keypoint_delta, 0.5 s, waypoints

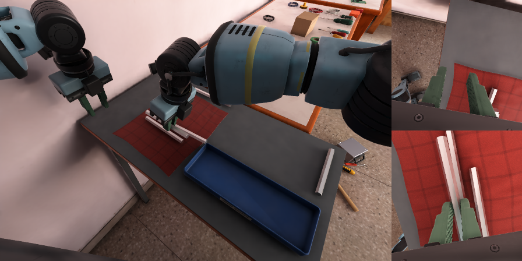R -74 378 341, -22 97 14, 60 2 80, 13. L -266 334 362, -11 99 8, 62 1 79, 31. Base. Head 8 50. Camera 443, 0 77 64, 100 0 0

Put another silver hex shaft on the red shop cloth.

R467545497503500508497499498 L500499500 B500500500
